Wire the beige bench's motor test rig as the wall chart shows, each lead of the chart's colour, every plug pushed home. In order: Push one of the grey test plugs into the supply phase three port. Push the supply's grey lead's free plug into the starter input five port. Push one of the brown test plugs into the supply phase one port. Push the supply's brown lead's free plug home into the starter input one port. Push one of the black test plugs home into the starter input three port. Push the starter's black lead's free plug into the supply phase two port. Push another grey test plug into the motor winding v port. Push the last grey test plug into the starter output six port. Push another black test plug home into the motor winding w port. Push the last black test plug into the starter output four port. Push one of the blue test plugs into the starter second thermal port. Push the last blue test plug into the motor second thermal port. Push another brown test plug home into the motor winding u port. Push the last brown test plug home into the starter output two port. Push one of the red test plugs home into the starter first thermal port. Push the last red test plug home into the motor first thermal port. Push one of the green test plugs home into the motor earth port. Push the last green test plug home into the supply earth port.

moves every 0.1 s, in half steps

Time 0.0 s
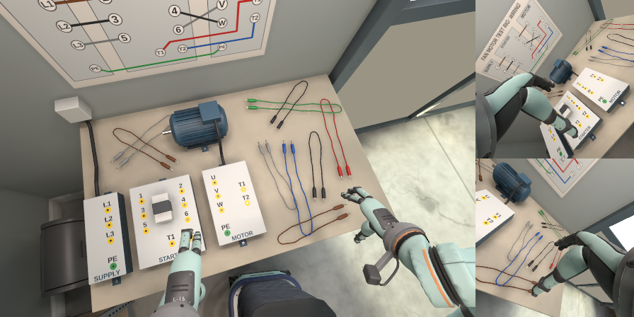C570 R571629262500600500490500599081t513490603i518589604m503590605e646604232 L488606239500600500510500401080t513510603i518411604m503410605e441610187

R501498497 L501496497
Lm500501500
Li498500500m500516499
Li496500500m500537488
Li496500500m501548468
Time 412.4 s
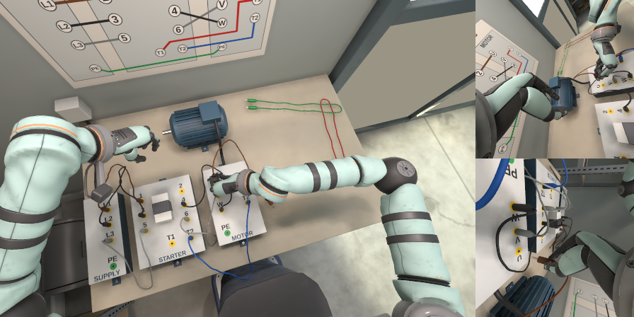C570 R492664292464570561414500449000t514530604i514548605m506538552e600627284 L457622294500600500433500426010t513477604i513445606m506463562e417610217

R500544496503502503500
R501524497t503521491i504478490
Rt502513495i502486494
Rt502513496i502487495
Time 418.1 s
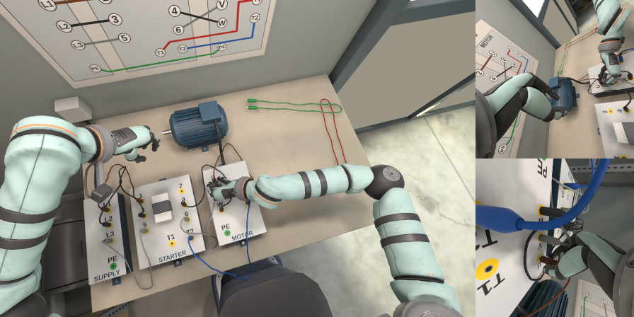C570 R492675291465569563414503449011t512523604i513556605m506537559e599636283 L457622294500600500433500426010t513477604i513445606m506463562e417610217

Rt501499500
Rt500501500i500502500
Rm500500502
Ri500499500
hold
R503496497i500498500
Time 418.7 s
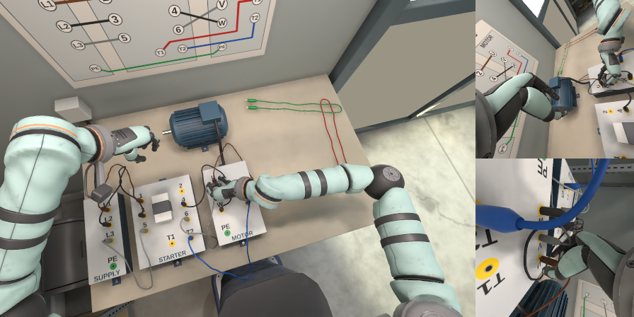C570 R492675291465569563414503449013t513522605i512559605m506536562e599636283 L457622294500600500433500426010t513477604i513445606m506463562e417610217

R508490488i500498500
R513482479499500498500i500498500
R514476477486500493500e501466508
R511472480472500485500
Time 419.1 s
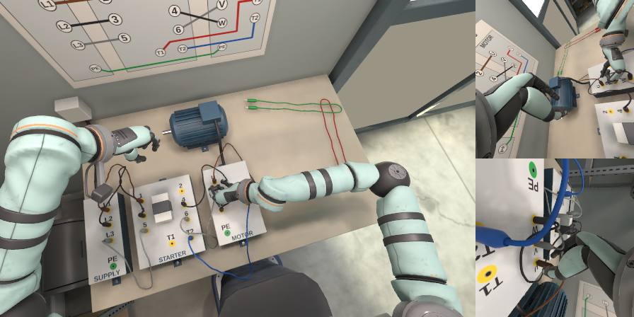C570 R494672287468575558414503449012t513522605i513557605m506536562e600633284 L457622294500600500433500426010t513477604i513445606m506463562e417611217

R506466489464500480500
R503462497458500476500
R501462502453500476500
R499462507453500476500
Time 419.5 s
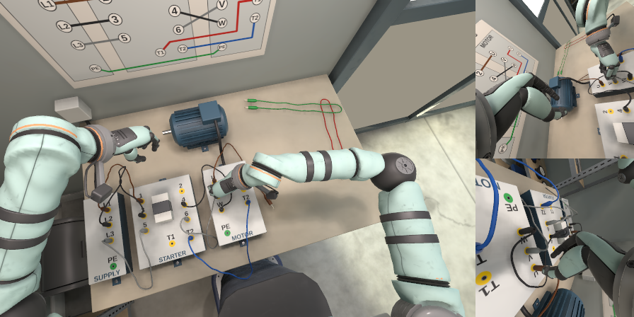C570 R495665287484594531414502449012t513522605i513557605m506536562e595622285 L457622294500600500433500426010t513477604i513445606m506463562e417611218

R499468518455500475500
R498476527459500478500
R499486530467500483500
R500494532478500489500
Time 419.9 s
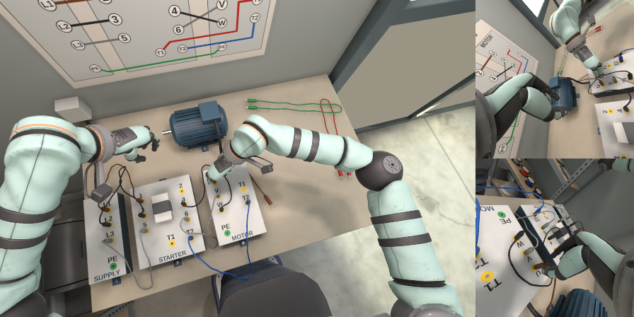C570 R495661292498600503415500448012t513522605i513557605m506536562e585618285 L457622294500600500433500426010t513477604i513445606m506463562e417611217

R501496519490500496500
hold
R504496498
hold
